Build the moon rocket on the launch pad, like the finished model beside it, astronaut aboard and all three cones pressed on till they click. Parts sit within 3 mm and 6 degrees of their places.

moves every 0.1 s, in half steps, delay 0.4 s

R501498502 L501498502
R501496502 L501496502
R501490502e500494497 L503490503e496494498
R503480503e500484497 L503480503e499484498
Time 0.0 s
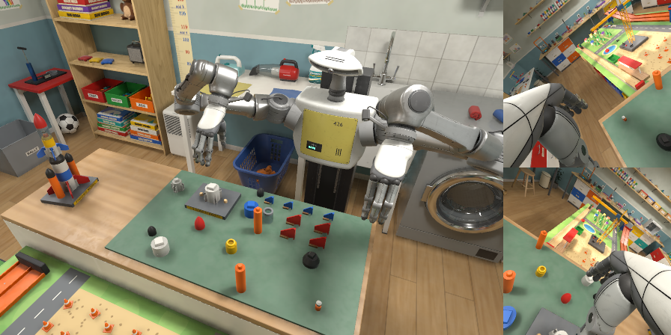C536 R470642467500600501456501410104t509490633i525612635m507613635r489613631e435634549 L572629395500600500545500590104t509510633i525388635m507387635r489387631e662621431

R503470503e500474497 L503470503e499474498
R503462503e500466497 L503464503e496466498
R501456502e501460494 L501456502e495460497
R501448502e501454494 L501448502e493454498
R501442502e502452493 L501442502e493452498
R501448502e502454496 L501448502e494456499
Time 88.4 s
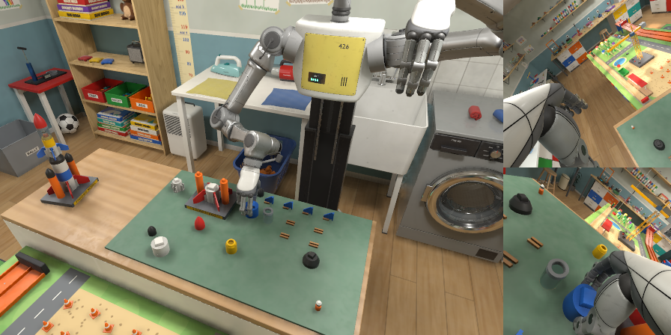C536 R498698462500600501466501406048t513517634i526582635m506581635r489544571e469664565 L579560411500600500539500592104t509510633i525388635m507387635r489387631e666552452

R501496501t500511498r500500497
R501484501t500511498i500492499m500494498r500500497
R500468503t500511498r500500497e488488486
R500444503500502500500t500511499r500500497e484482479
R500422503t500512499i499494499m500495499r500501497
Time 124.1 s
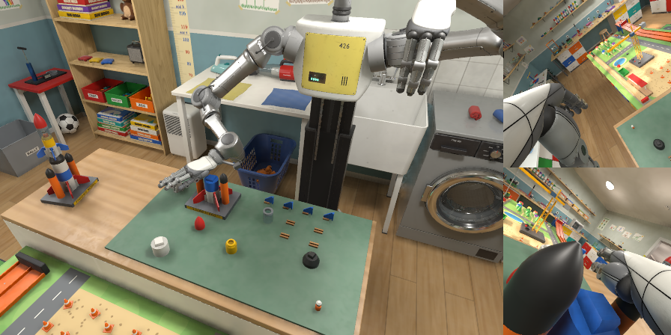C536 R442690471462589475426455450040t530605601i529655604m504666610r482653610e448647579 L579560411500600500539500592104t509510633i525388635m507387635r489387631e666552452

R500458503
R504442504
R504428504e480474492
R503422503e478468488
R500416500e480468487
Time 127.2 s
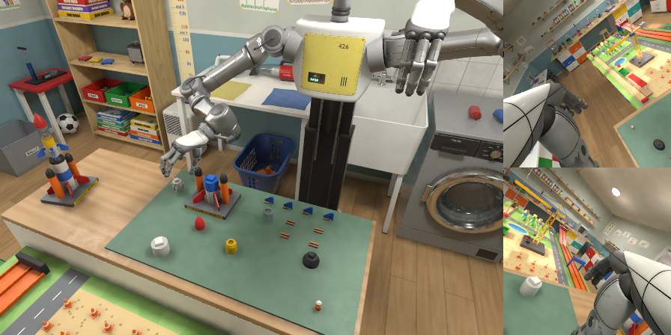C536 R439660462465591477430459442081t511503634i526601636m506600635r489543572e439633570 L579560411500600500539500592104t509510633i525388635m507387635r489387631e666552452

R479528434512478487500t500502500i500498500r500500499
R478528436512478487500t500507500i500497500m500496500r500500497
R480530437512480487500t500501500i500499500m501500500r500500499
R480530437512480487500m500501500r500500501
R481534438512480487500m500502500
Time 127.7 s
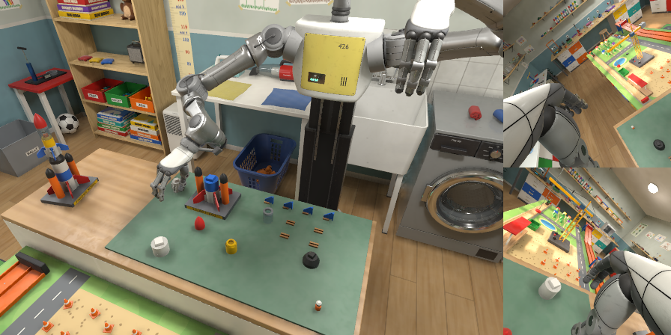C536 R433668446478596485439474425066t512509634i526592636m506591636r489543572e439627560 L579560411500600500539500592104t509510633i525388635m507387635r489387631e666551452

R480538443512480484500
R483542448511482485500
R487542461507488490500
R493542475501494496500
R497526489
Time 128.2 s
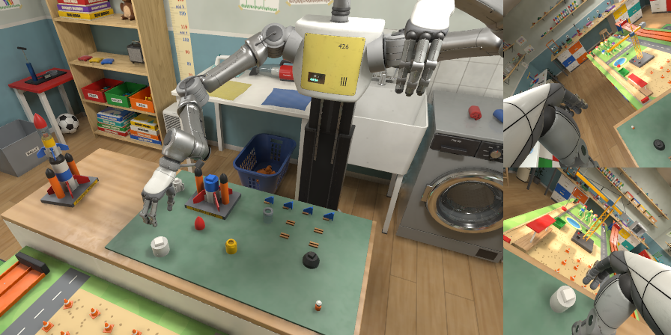C536 R428677429492600495452491413063t512511634i526591636m507591636r489543571e443623544 L579560411500600500539500592104t509510633i525388635m507387635r489387631e666551452

hold
hold
hold
hold
hold
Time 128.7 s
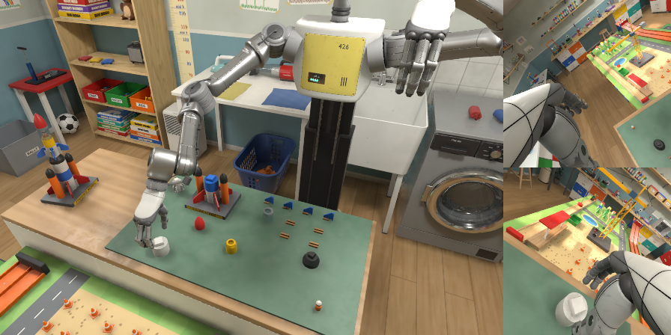C536 R425688420500600500460500408064t512511634i526591636m507591636r489543571e451623531 L579560411500600500539500592104t509510633i525388635m506387635r489387631e666551452

R503502503
R504508504503498500500
R504524504
R503536503
R502540504
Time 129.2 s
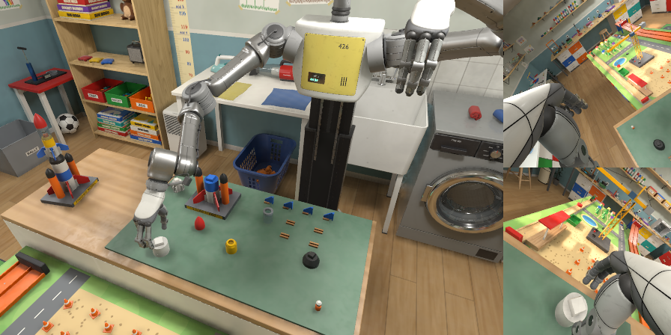C536 R425688420500600500460500408064t512511634i526591636m507591636r489543571e451623531 L579560411500600500539500592104t509510633i525388635m507387635r489387631e666551452

R500530503t500501500i500499500m500498500e518508484
R500520503t501504500i500495500m500495500
R501512501m500495500
R503506503t501504500i500495500m500495500
Rt501504500i500495500m500495500
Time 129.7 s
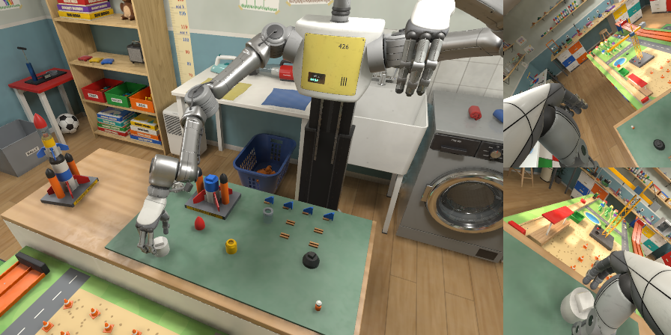C536 R426695420500600501461501408064t512511634i526591636m507591636r489543571e454626529 L579560411500600500539500592104t509510633i525388635m507387635r489387631e666551452

Rt501504500i500495500m500495500
Rt501504500i500495500m500495500
Rt501504500i500494500m500494500
Rt500503499i500499499m500499499
Rt500508499i499498499m500498499r500500498
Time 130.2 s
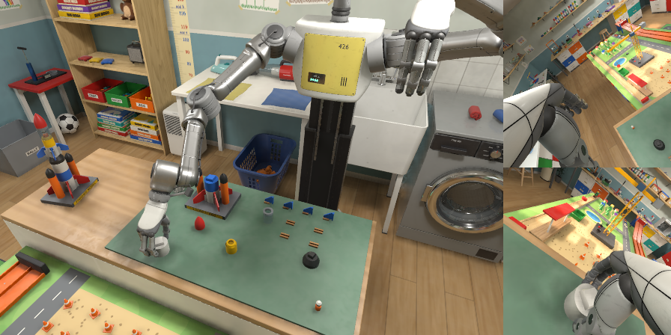C536 R425699420500600501461501408052t513516634i526584636m507584636r489543571e455627528 L579560411500600500539500592104t509510633i525388635m507387635r489387631e666551452

R502498504t501513498i499496499m500496498r500500497
Rt501512499r500500497
Rt501512498i500493499m500494498r500500497
Rt500511498r500500497
Rt500511498r500500497
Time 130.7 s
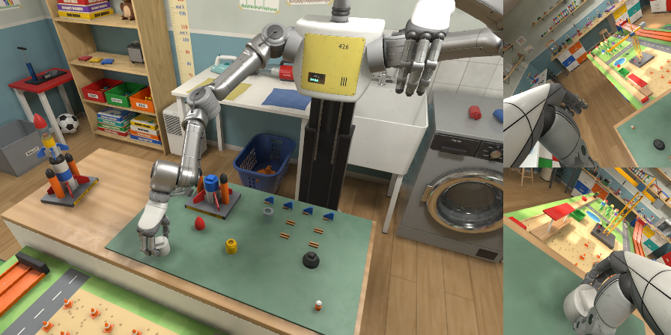C536 R425699420500600501461501408047t513518634i526581635m507581635r489543571e455627528 L579560411500600500539500592104t509510633i525388635m507387635r489387631e666551452

R502496504t500511498m500494499r500501497
Rt500512498r500501497
Rt500512498r500501497
Rt500512499r500501497
Rt500512499
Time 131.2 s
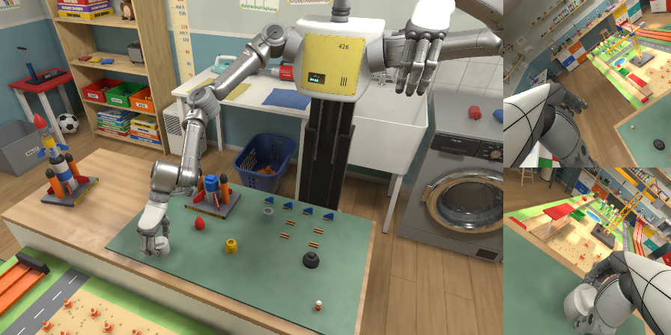C536 R425699420500600501461501408045t513519634i526580635m507581635r489543566e455627528 L579560411500600500539500592104t509510633i525388635m507387635r489387631e666551452

Rt500512499r500501499
R503488503t501512498r500502499
R503476503t501512498
R507458512500496500500t501512498
R517442529500488500500t501512498
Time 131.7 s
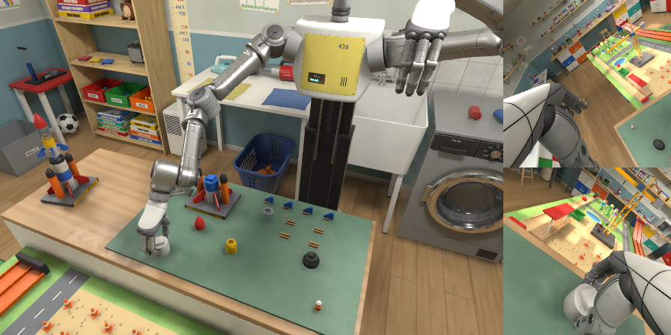C536 R425699420500600501461501408045t513519634i526580635m507580635r489545561e455627528 L579560411500600500539500592104t509510633i525388635m507387635r489387631e666551452

R529434549499480499500t501512498
R540436568499472499500t501512498
R549444582500466500500t501512498e443466581
R554448586501464499500t501512498e449458578
R554452586501466499500t501512498e456456576
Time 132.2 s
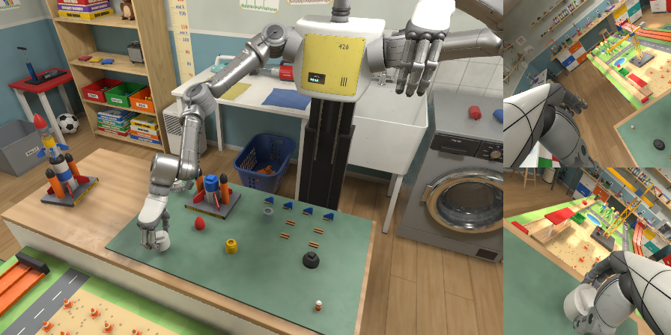C536 R427692422500600501464501407045t513519634i526580635m507581635r489547560e450624533 L579560411500600500539500592104t509510633i525388635m506387635r489387631e666551452

R555454587503466497500t501512498
R555454587503464497500t501512498
R555454587501464499500t501512498
R555454587501464499500t501512499
R557456589501466499500t501512499
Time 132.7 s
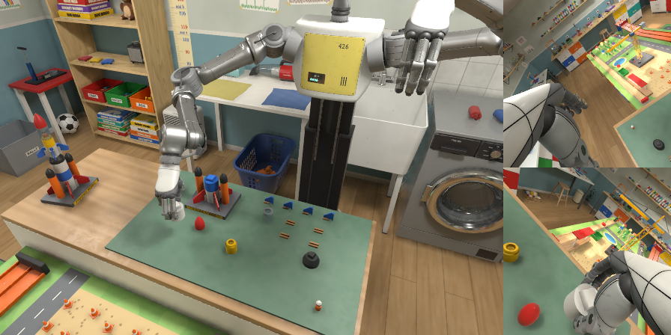C536 R439677441499600500490499400045t513519634i526580635m507581635r489547560e435615555 L579560411500600500539500592104t509510633i525388635m507387635r489387631e666551452

R555462587501466499500t501512498
R555472587503466497500t501512498
R548490572503474497500t501512498
R533510550501486499500t501512498
R516520526t501512498
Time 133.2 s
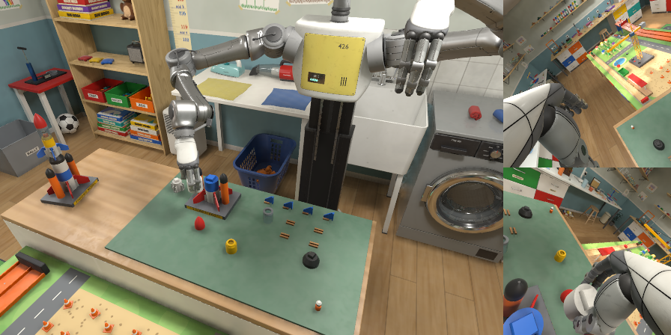C536 R452666463498600499521500402045t513519634i526580635m507581635r489547560e428603574 L579560411500600500539500592104t509510633i525388635m507387635r489387631e666551452

R507512510t501512498
R504502501501500499500t501512498
Rt501512498
R503498503t501512498
Rt501512499
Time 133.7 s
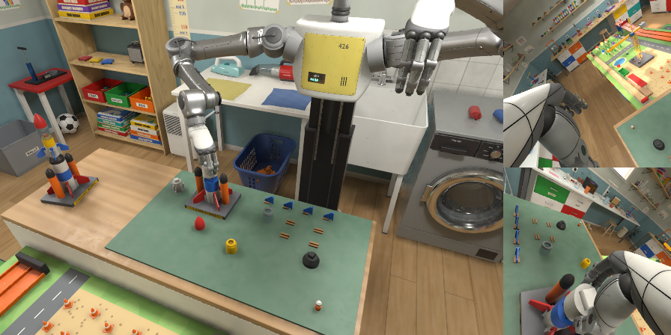C536 R462665478499600500538500407045t513519634i526580635m507581635r489547560e427597584 L579560411500600500539500592104t509510633i525388635m507387635r489387631e666552452

Rt501512499
Rt501512498
R501500501t501512498
hold
hold
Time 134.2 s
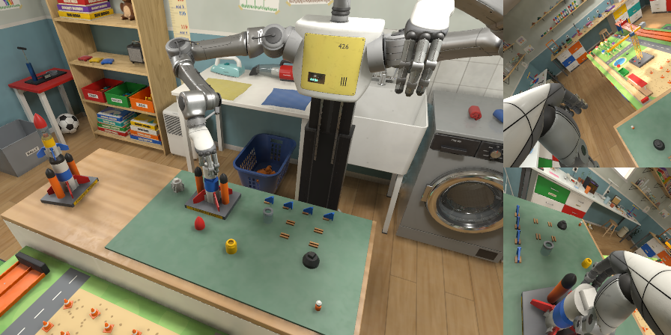C536 R462666478500600500538500407045t513519634i526580635m507581635r489547560e427597584 L579560411500600500539500592104t509510633i525388635m507387635r489387631e666552452

hold
R501502501
R503508500501500501500
R503510500
R501508501
R500508503
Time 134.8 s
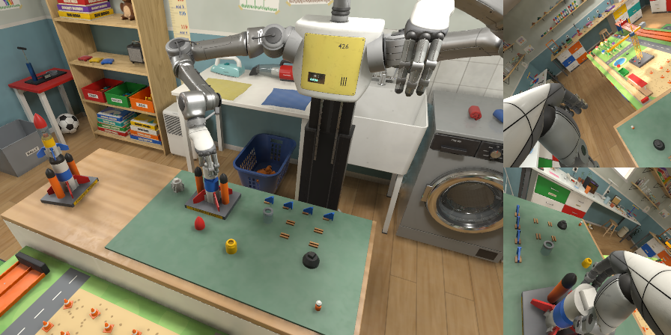C536 R462666478500600500538500407045t513519634i526580635m507581635r489547560e427598584 L579560411500600500539500592104t509510633i525388635m506387635r489387631e666552452

R501508501
R501508501
R503508500
hold
R503500503499500501500
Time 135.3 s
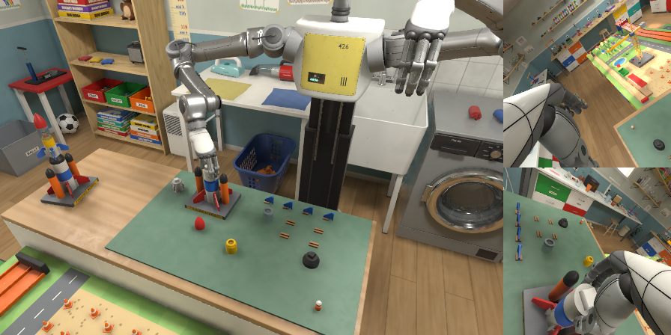C536 R462669478499600501538501407045t513519634i526580635m507581635r489547560e427599583 L579560411500600500539500592104t509510633i525388635m507387635r489387631e666552452

hold
hold
hold
hold
R503498500
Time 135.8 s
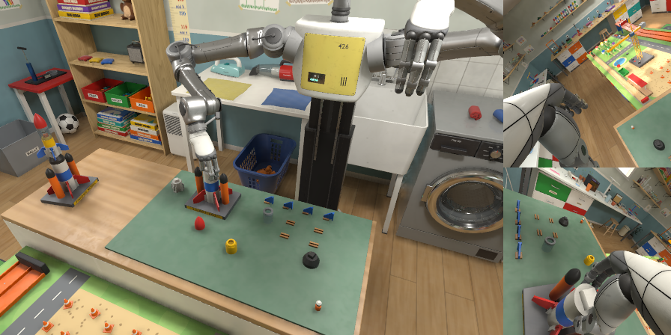C536 R462671478499600501538501407045t513519634i526580635m507581635r489547560e428601583 L579560411500600500539500592104t509510633i525388635m506387635r489387631e666552452

R501498499
hold
hold
hold
Rt501506499i499497499m500497499
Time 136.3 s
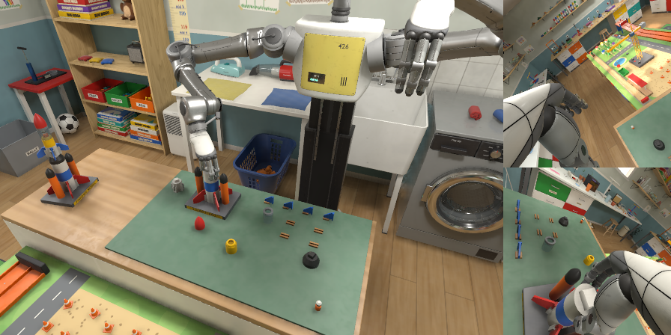C536 R462671478499600500538501407045t513519634i526580635m507581635r489547560e428601583 L579560411500600500539500592104t509510633i525388635m507387635r489387631e666552452

Rt500499500i500499500m500499500
Ri500501500m500501500
hold
Rt500500499i500502500m500502500
Rt500499500
Rt499496500i500505500m500505500
Rt499495500i500506500m500507500r500498505
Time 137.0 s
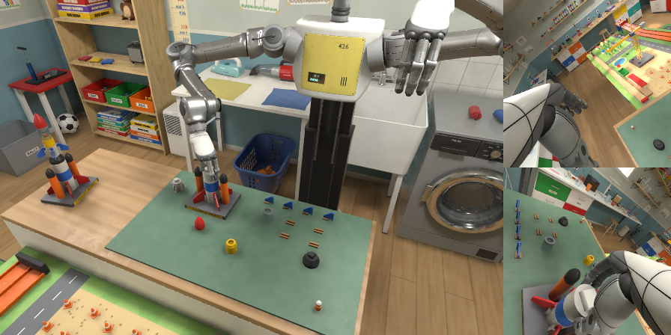C536 R462671478499600500538501407048t513517634i526581635m507581635r489547560e428601583 L579560411500600500539500592104t509510633i525388635m506387635r489387631e666552452

Rt499497500i500505500
Rr500499506
Rr500499506
hold
R503492503r500499504
R503482503r500499502
